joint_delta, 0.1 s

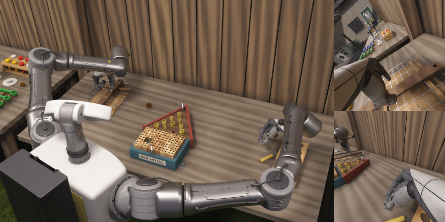R joints 68 67 -53 74 128 -71 -9, 690 -310 79, -37 45 -81, 78 62 -1, 0, tips 19 46 122, 20 58 124, 7 47 78, -11 44 69. L joints 94 74 -97 101 86 -106 151, 614 482 71, 0 0 -100, 33 -94 0, 25, tips 14 -22 134, 17 -79 136, 6 -47 80, -11 -44 71. Torso joints 580. Base. Camera -511 -834 1188, 62 51 -60, 61 -79 -4

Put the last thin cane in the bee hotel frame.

R500501499504497501499500t501503499i501497498m500500497r500500498 L500500500500500500500501t500500501i500500500m500500500r500500500
